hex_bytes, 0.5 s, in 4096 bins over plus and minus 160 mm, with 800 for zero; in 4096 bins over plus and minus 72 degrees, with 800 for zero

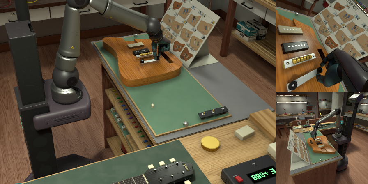R 119 885 1553, 0 100 -1, 47 1 88, 13, tips 15 27 124, 15 66 125, 6 43 74, -10 40 66, -21 39 60. Base. Camera 1831, 1 58 81, 100 -2 0

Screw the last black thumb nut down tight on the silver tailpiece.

80580D80280280E1B9DD3800800800800800800800800800800800800800800800800800800
